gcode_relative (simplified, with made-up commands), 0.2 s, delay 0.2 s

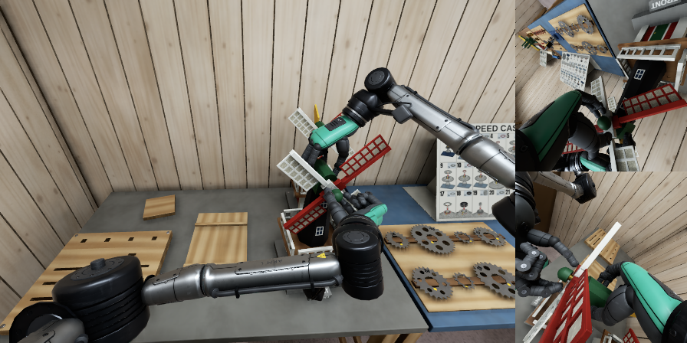R 555 -188 1171, 0 0 -100, -10 100 0, 44, tips 16 17 124, 24 76 125, 7 76 125, -10 43 56, -22 42 50. L 472 -196 1163, 99 13 2, -12 85 50, 36, tips 15 -21 124, 23 -72 126, 6 -72 125, -10 -40 61, -22 -39 57. Base. Head -3 31. Camera 97 -5 1470, 84 -4 -53, -5 -100 0

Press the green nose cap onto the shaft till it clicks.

T1 G91 G1 X0.0 Y0.0 Z0.0 A0.0 B0.0 C0.0 S29.2
T2 G91 G1 X-2.0 Y-0.6 Z0.3 A-0.5 B0.5 C-0.5 S36.4
T2 M100 (little) -0.3 -0.4 1.3
